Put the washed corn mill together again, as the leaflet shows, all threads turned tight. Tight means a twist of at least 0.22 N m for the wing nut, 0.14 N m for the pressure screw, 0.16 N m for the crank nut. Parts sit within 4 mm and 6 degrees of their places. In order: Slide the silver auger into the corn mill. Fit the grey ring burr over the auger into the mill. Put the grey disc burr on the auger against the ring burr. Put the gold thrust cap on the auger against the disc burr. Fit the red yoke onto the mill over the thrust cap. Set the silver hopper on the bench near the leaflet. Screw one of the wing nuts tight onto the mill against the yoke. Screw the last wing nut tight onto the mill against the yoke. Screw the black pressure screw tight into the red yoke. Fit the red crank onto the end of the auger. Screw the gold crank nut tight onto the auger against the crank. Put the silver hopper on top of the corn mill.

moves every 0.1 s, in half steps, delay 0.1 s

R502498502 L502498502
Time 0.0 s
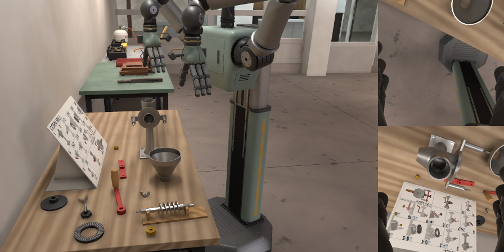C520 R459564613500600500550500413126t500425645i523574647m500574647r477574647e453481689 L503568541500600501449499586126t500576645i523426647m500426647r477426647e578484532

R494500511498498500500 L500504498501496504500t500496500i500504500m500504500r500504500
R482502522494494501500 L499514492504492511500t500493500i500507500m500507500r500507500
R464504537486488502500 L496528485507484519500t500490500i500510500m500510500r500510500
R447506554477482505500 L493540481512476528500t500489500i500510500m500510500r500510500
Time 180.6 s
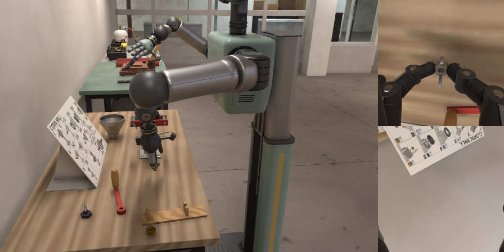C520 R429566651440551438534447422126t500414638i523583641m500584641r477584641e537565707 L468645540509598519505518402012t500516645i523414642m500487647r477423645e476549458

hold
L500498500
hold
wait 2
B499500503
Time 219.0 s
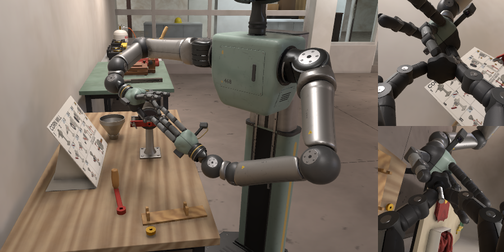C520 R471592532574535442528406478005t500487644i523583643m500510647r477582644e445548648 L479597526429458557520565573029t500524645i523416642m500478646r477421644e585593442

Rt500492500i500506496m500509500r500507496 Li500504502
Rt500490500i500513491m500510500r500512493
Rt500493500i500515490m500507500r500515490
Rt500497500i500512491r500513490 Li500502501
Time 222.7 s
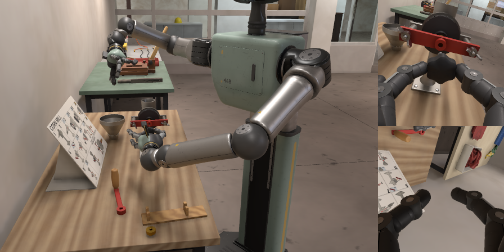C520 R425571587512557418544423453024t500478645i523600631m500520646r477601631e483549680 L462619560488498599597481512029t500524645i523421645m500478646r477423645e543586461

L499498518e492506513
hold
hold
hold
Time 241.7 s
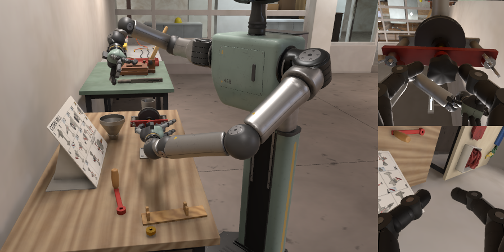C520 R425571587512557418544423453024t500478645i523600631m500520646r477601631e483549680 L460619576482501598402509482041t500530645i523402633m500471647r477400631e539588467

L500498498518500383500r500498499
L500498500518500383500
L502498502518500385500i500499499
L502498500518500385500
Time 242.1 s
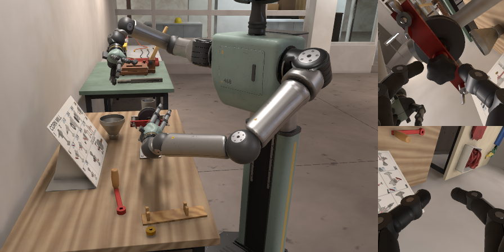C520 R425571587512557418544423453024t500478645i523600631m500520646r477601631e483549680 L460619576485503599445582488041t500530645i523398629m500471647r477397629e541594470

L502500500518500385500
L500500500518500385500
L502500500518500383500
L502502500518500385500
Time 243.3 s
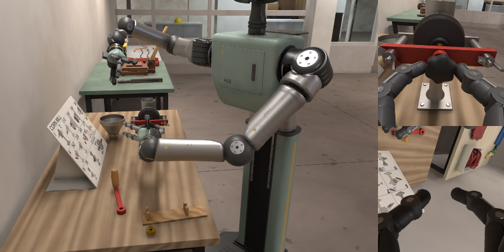C520 R425571587512557418544423453024t500478645i523600631m500520646r477601631e483549680 L460620576489499599599502511031t500524646i523397629m500476647r477397629e540604487

L502496500490500563500t500489496i500504503m500516494r500504504
L502496500485500597500t500485495i500506505m500521492r500506505
L502496498482500613500i500506505r500507506
L502494498482500617500i500506505m500521493r500506505
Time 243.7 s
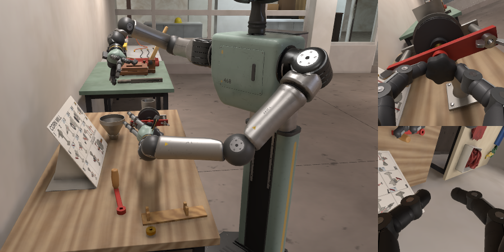C520 R425571587512557418544423453024t500478645i523600631m500520646r477601631e483549680 L460620576489501599584553509028t500523645i523402632m500478646r477402633e540602484

L504494499482500617500i500506505r500506505
L504494499482502617500t500486495i500507504r500506505
L506494499482502615500i500507504e497474467
L506496501482500617500i500507504r500504502
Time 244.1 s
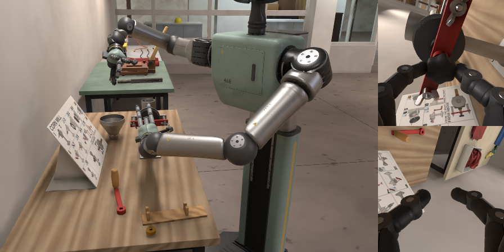C520 R425571587512557418544423453024t500478645i523600631m500520646r477601631e483549680 L459620576488503599512599498028t500523645i523409638m500478646r477408638e540598477

L508496501482500615500i500507504
L508496499482500615500
L508498499482500615500i500506503
L508498501482500617500i500506503m500520493
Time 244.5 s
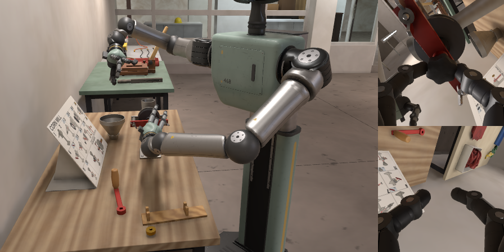C520 R425571587512557418544423453024t500478645i523600631m500520646r477601631e483549680 L459619576484503599432572487028t500524645i523417642m500478646r477416643e541594471

L508500501482500615500
L508500499482500615500
L506502499480500614500
L506502501480500616500e482470497
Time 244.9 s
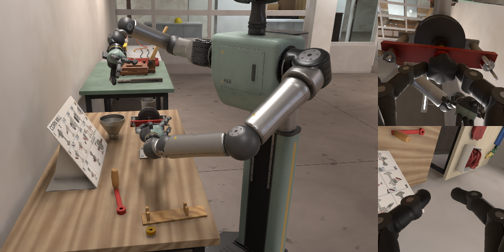C520 R425571587512557418544423453024t500478645i523600631m500520646r477601631e483549680 L460619576482501598402493482028t500524645i523420644m500479646r477416643e540589467

L504502501482500615500
L504502501482500619500
L504502499482500617500
L502502500482500615500
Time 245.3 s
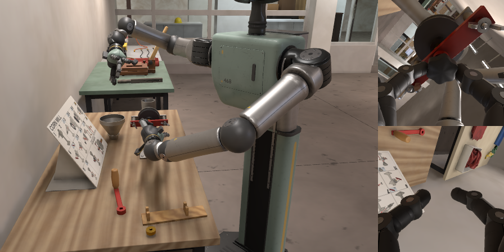C520 R425571587512557418544423453024t500478645i523600631m500520646r477601631e483549680 L461619577483498598443418488028t500524645i523422645m500479646r477416643e536583467

L502502500482500615500
L502502498482500615500
L500500500482500615500
L500500500483500609500
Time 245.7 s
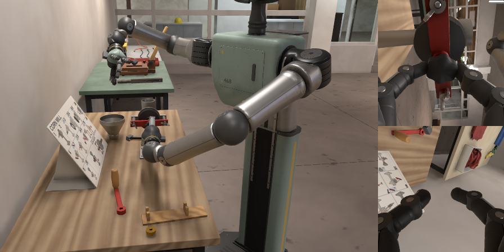C520 R425571587512557418544423453024t500478645i523600631m500520646r477601631e483549680 L461620577485496599525403500028t500524645i523422645m500479646r477416643e532579470

L502500498491500569500
L502498498
L502498498499500504500
L502498498500500500500
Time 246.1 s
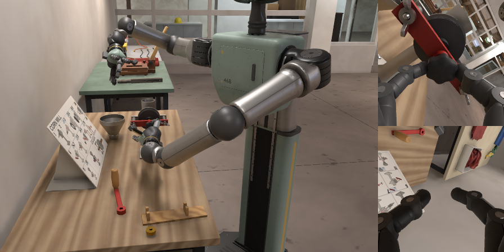C520 R425571587512557418544423453024t500478645i523600631m500520646r477601631e483549680 L460620577487496599562422505028t500524645i523422645m500479646r477416643e529577473

Lt500489497m500515495r500496497
L502498498500500498500t500496499m500505499r500499499
L502498498501500494500t500501500m500499500r500499500
L502498500502500488500
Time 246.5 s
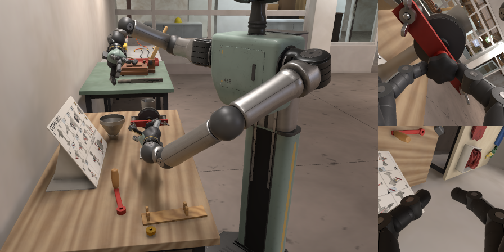C520 R425571587512557418544423453024t500478645i523600631m500520646r477601631e483549680 L460620577487496599562421505029t500525645i523422645m500478647r477418644e529577473

L504498501504500474500t500501500
L504496501510500439500m500499500
L504496501515500405500t500503500i500496498m500497500r500496498
L504496501517500389500t500505500i500489494m500494500r500492495
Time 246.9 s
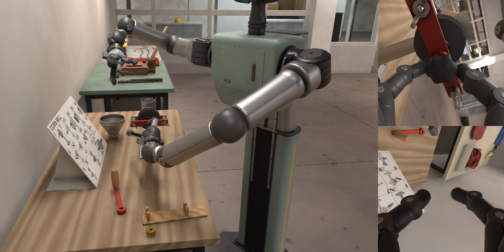C520 R425571587512557418544423453024t500478645i523600631m500520646r477601631e483549680 L460620577486496599531405501032t500526645i523422645m500476647r477416643e530578472

L504498501518500387500i500486492m500495500r500491494
L504496501518498385500t500502500i500486492m500497500r500488491e516516488
L504496501518500387500i500489493r500491493
L502496498518500387500i500490493r500495496
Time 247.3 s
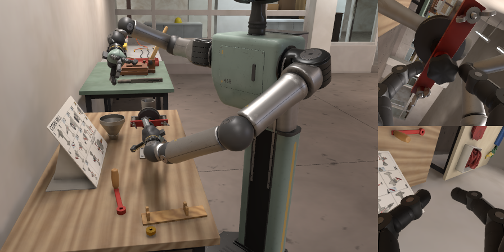C520 R425571587512557418544423453024t500478645i523600631m500520646r477601631e483549680 L461620577482498598449415489041t500530645i523407637m500471647r477405636e535582468

L502496500518500385500i500493494r500496497
L502496500518500387500i500495496r500496497
L502496500518500387500i500498498
L500496500518500385500i500496497r500496496
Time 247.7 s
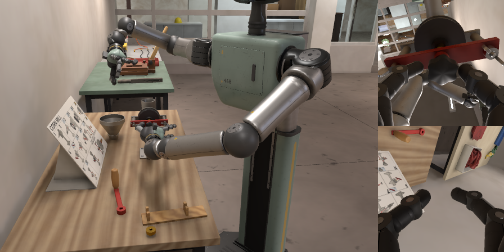C520 R425571587512557418544423453024t500478645i523600631m500520646r477601631e483549680 L460619577482500598403485482041t500530645i523400632m500471647r477401632e539587467

L500498500518500385500i500498498
L500498500518500387500r500496496
L500498500518500387500
L502498500518500387500r500496496
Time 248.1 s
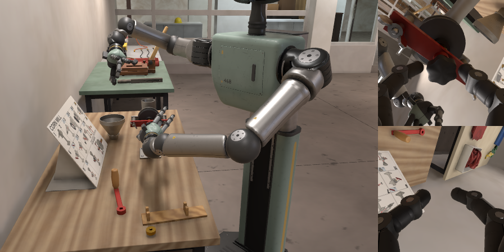C520 R425571587512557418544423453024t500478645i523600631m500520646r477601631e483549680 L460619576484503599426566486041t500530645i523398629m500471647r477401632e541593469

L502500500518500387500
L500500498518500387500
L500500498518500387500
L502500500518500385500
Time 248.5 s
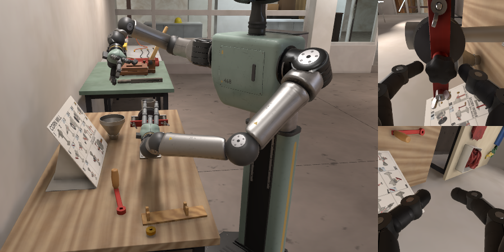C520 R425571587512557418544423453024t500478645i523600631m500520646r477601631e483549680 L459619576487503599503600497041t500530645i523398629m500471647r477401632e541597474

L502502500518500385500
L504500501518500387500e491510531
L504500501518500387500t500497500m500502500r500496497
L504500501518500385500t500494500m500505500
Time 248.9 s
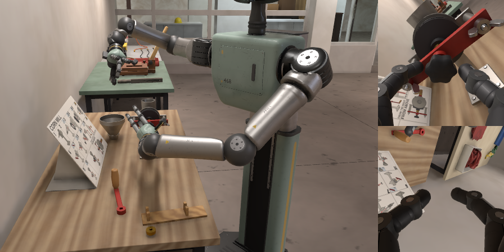C520 R425571587512557418544423453024t500478645i523600631m500520646r477601631e483549680 L460620576489501599577563508041t500530645i523398629m500471647r477401632e540601481

L504500501517500393500
L504498501510500437500t500494500m500505500
L504498501503500482500t500494500m500505500
L502498500498500510500t500499500m500505500
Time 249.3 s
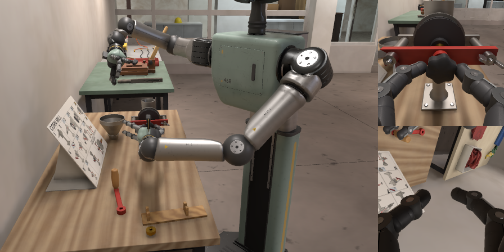C520 R425571587512557418544423453024t500478645i523600631m500520646r477601631e483549680 L460620576489499599599506511031t500525645i523398629m500476647r477398629e540604487

L502496500496500526500t500488496i500502502m500518494r500502502
L502496500491500559500t500475489i500506505m500535482r500505504
L502496500486500591500t500465482m500547470r500506505
L502496498484500605500i500506505r500506505
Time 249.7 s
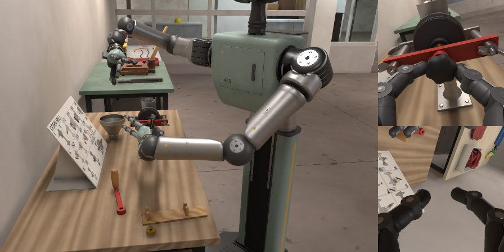C520 R425571587512557418544423453024t500478645i523600631m500520646r477601631e483549680 L460620577489500599592538510027t500523645i523401632m500478646r477401632e540603485

L504494499483500607500i500506505r500506505
L504494499483502609500i500507505r500506505
L504494499483502609500i500507505r500507505e497476467
L506494499483502609500
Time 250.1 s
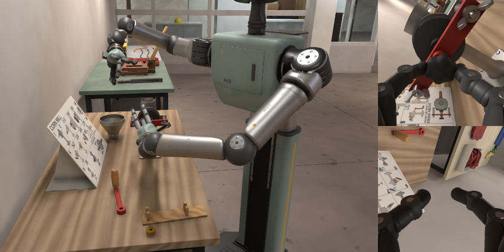C520 R425571587512557418544423453024t500478645i523600631m500520646r477601631e483549680 L459620577488503599537593501026t500522644i523408638m500478646r477407637e540600479

L506494499483500609500i500505503
L508496499483500607500r500503502
L508496499483500607500
L508498499483502609500i500504502
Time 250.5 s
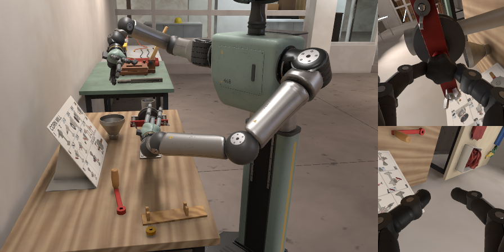C520 R425571587512557418544423453024t500478645i523600631m500520646r477601631e483549680 L459619577485504599457590490026t500522644i523414641m500479646r477412640e541596473

L508498499483502607500
L510498500483500607500
L510500500483500607500i500503502
L508500499483500607500e489474490
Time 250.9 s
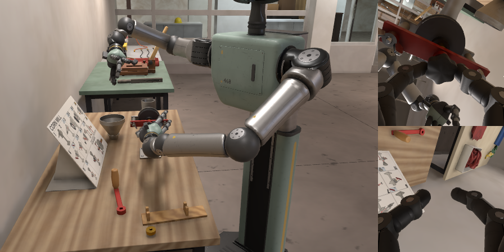C520 R425571587512557418544423453024t500478645i523600631m500520646r477601631e483549680 L460619577482502598406530483026t500522644i523417643m500479646r477413641e540591469

L508502499483500609500
L508502499483500609500i500501500m500546471
L506502499484500601500
L506502499490500563500
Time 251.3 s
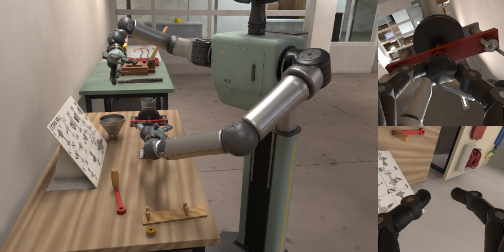C520 R425571587512557418544423453024t500478645i523600631m500520646r477601631e483549680 L460619577482499598414452484026t500522644i523418644m500479646r477413641e538586467

Li500502501
hold
hold
L504502499495498530500
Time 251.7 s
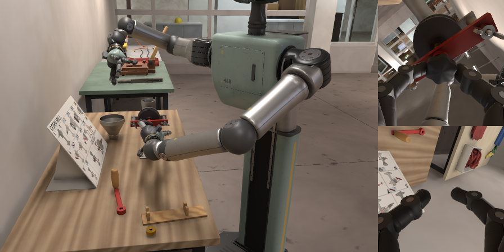C520 R425571587512557418544423453024t500478645i523600631m500520646r477601631e483549680 L460619577482498598424436485026t500522644i523419644m500479646r477413641e537585467

L504502499492498553500
L504502499492500539500
L503502496496500516500
hold
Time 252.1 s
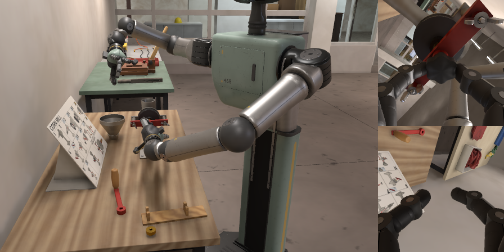C520 R425571587512557418544423453024t500478645i523600631m500520646r477601631e483549680 L461619577483498598442419488026t500522644i523420645m500479646r477413641e536583467

hold
Lt500482493m500526489
Lt500501500m500501500
Lm500499500
hold
Lt500499500
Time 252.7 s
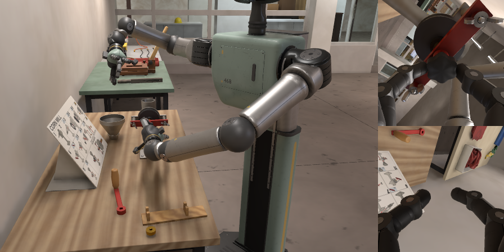C520 R425571587512557418544423453024t500478645i523600631m500520646r477601631e483549680 L461619577483498598443419488030t500525645i523420645m500477646r477413641e536583467

Lt500500499m500499500
L502500500t500504500i500499499m500496500r500499499
Lt500508499i500488493m500491500r500492494
Lt500509500i500484490m500493500
Lt500505500i500484490r500490492
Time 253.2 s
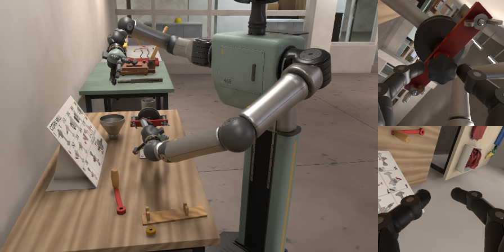C520 R425571587512557418544423453024t500478645i523600631m500520646r477601631e483549680 L460620577482498598443419488040t500530645i523415642m500472646r477410639e536583467

Li500488491r500491493
Li500492494r500492494
Lt500499500i500495496
Li500497497r500498498
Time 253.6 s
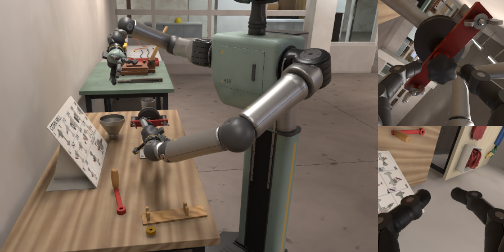C520 R425571587512557418544423453024t500478645i523600631m500520646r477601631e483549680 L460619577483498598443419488047t500533645i523400631m500469646r477399630e536583468

hold
Li500499499r500499499
Li500496496r500496497
R505504493498502498500t500496500m500504500 L505498491i500496496
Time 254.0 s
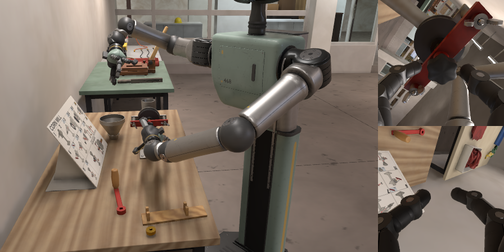C520 R425571587512557418544423453024t500478645i523600631m500520646r477601631e483549680 L460619577483498598443419488046t500533645i523401632m500469646r477400632e536583468

R507514481497506493500t500493500m500508500 L508498477r500498498
R509526465496512485500t500490500m500511500 L508498461i500496497
R514540450495518477500t500489500m500511500 L510498451
R521554432495524467500t500491500m500508500 L515496446i500497497
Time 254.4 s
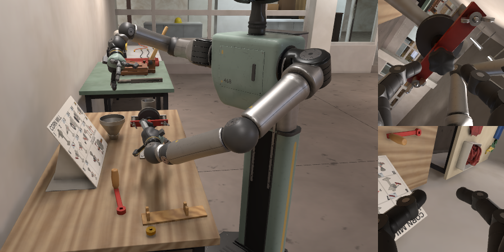C520 R426576582512554417535419453038t500472645i523600631m500528647r477601631e484551680 L461619571482498598443419488046t500533645i523399631m500469646r477397629e537582465

R523562419497528457500 L518494438500498498500
R526566409499532451500e480526487 L528490425499494492500
R527568403502534448500 L542482411500490488500
R528566399508532447500 L554476403500486484500
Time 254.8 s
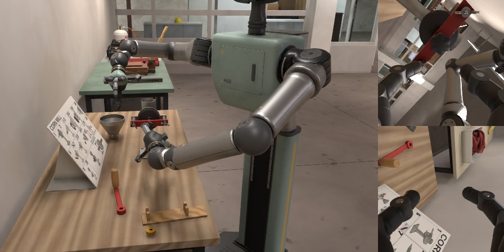C520 R430590563510549413496413450051t500465645i523600631m500534647r477601631e482556679 L466618556479499598440421487046t500532645i523397629m500469646r477397629e544580455

R528562401516530448500 L562470402501484482500e589458425
R526562399524528451500 L566466403499482480500
R524560398531526456500 L567462405499482480500
R522560398540526462500 L571462408501480478500
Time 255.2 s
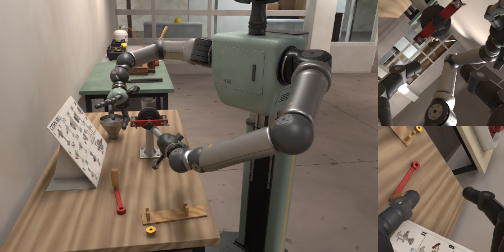C520 R435604541512556418454430445051t500464645i523600631m500534647r477601631e466553670 L478612534466504594432430479046t500532645i523397629m500469646r477397629e564571438

R521558402545526469500 L570462412503478478500
R519558406550524475500 L570460412503476478500
R517560405555524482500e408460310 L572456412503474478500e632450484
R514560407556522492500e433484295 L570456414503472478500
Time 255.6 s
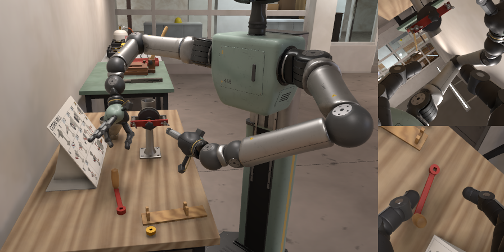C520 R438618521514579440430465438051t500464645i523600631m500534647r477601631e441542641 L492604514451510587426443464046t500532645i523397629m500469646r477397629e592561429

R516564413555522498500e458506291 L568458415503472478500
R514566421554520502500e484512291 L567460419505472481500
R513574429553518508500 L565458421505470483500
R512580439548516514500 L565460419505468483500
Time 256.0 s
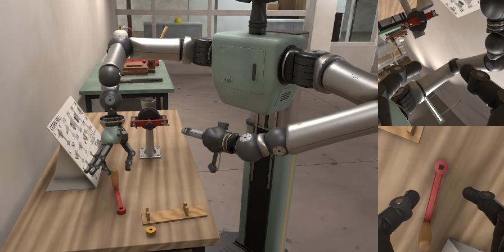C520 R440634503509596475420492441051t500464645i523600631m500534647r477601631e431541598 L506595495435517574428456446046t500532645i523397629m500469646r477397629e622551431

R508576459536512514500 L568456417507466483500
R505570483525508510500 L568456415507464483500
R500556498513504506500 L568454417508462485500
R498536502 L565454419508462487500e594514587
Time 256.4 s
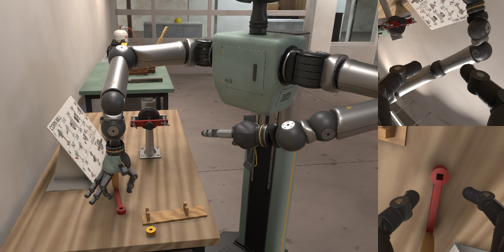C520 R442650495501600500416501447051t500464645i523600631m500534647r477601631e438547565 L521586474420523555440468427046t500532645i523397629m500469646r477397629e651548445

R499518504 L566456417508462487500
R500504502 L564456413510462489500
L566458411509464493500
L566458413509464495500e539518565
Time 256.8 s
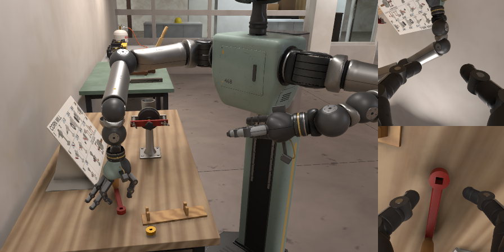C520 R441654496500600500415500447051t500464645i523600631m500534647r477601631e439550562 L535577455409528532462478410046t500532645i523397629m500469646r477397629e670551465

L566456411509464495500
L566456413507466495500
L564458415507468497500
L561460418506470499500e509510522
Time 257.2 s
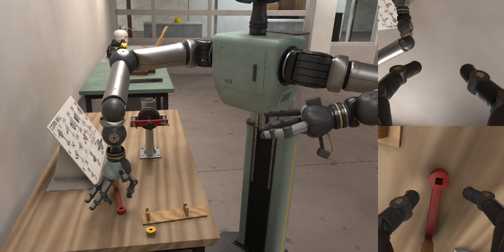C520 R442654495500600500416500446051t500464645i523600631m500534647r477601631e439550562 L549568434405530509486485402046t500532645i523397629m500469646r477397629e678554478

L556464426504478501500
L546470436502486500500
L533478455
L518486473500498500500
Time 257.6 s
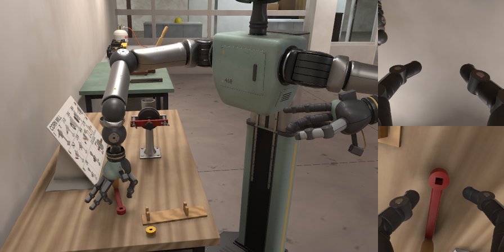C520 R441654495500600500416500446051t500464645i523600631m500534647r477601631e439550562 L560561418405530496500488401046t500532645i523397629m500469646r477397629e679554481

L508492487
hold
hold
hold
hold
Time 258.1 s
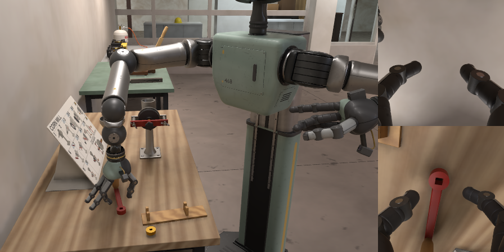C520 R441654495500600500416500446051t500464645i523600631m500534647r477601631e439550562 L562560415405530496501488401046t500532645i523397629m500469646r477397629e679553480

hold
R499500504 L499498506
L499496508
R499498504
R499498504
hold
